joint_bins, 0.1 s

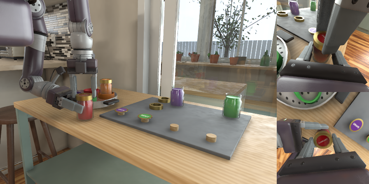R joints -25 33 43 93 -1 11 168, 367 -50 92, 0 0 -100, 60 -80 0, 57. L joints -9 62 62 67 -59 -77 171, 364 -50 47, 31 -90 -32, -95 -32 0, 59. Torso joints 781. Base. Camera -83 -546 245, 83 51 -22, 52 -85 2

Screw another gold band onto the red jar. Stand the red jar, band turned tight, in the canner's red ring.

128 129 127 127 128 130 130 196 128 128 128 128 128 128 128 133 128 128 128 128
